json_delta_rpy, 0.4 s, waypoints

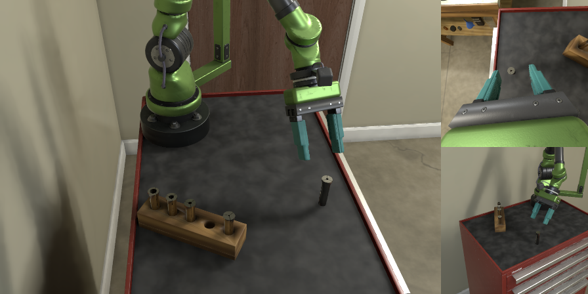R 392 -1 129, 48 -30 -82, -53 -85 0, 60. Camera 662 -618 651, -50 60 -62, 77 64 0

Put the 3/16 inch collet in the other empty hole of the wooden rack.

{"arm": {"position": {"x": 14.9, "y": 15.2, "z": -19.8}, "rotation": {"roll": 0.0, "pitch": -0.6, "yaw": 2.6}}}
